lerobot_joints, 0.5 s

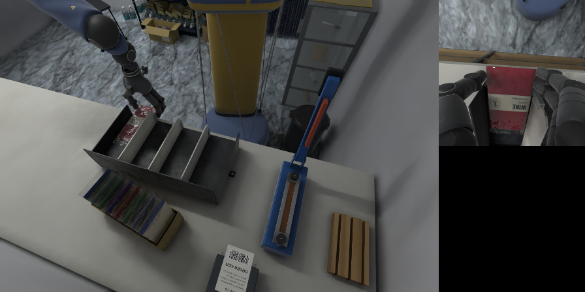R joints 89 63 -122 132 -65 -23 78, 473 -355 55, 3 -1 -100, 24 97 -1, 95, tips 0 -62 177, 15 56 178, -15 56 178. Torso joints 830. Base. Camera 1087 39 756, -53 -9 -84, -9 100 -5
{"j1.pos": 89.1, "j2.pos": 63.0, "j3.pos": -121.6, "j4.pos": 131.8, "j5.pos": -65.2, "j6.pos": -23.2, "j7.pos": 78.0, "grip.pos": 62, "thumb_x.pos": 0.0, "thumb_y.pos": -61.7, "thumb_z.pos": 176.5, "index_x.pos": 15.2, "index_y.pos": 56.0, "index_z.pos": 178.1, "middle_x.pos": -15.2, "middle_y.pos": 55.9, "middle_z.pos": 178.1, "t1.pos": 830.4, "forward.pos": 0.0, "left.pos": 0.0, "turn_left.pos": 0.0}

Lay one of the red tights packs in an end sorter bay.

{"j1.pos": 88.7, "j2.pos": 62.7, "j3.pos": -121.7, "j4.pos": 131.3, "j5.pos": -64.9, "j6.pos": -23.4, "j7.pos": 77.8, "grip.pos": 53, "thumb_x.pos": 0.0, "thumb_y.pos": -49.6, "thumb_z.pos": 176.5, "index_x.pos": 15.2, "index_y.pos": 47.5, "index_z.pos": 178.0, "middle_x.pos": -15.2, "middle_y.pos": 47.3, "middle_z.pos": 177.9, "t1.pos": 830.8, "forward.pos": -0.1, "left.pos": 0.0, "turn_left.pos": 0.0}
